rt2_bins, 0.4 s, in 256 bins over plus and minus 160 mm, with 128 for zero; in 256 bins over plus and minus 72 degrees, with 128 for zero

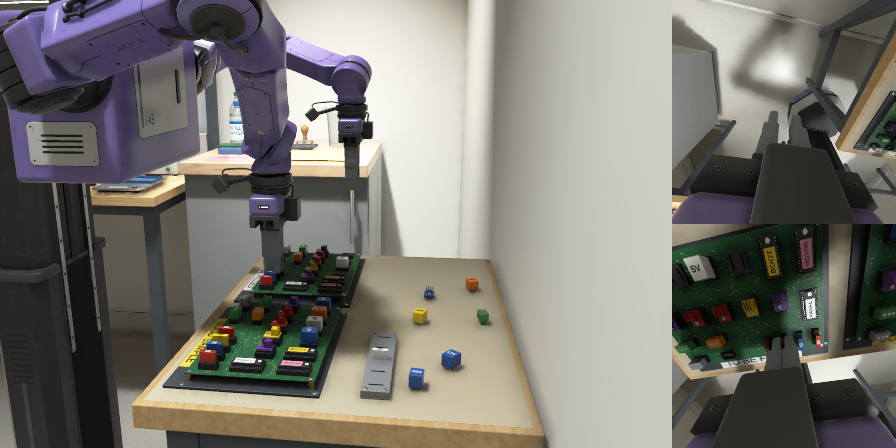R 317 -44 43, 0 0 -100, 0 -100 0, 5. L 401 364 128, 1 0 -100, 0 -100 0, 19. Base. Camera 560 -996 357, -14 96 -24, 99 14 -1

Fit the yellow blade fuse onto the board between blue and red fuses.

0 128 128 123 128 128 128 255 128 128 128 128 128 128 205 128 128 128
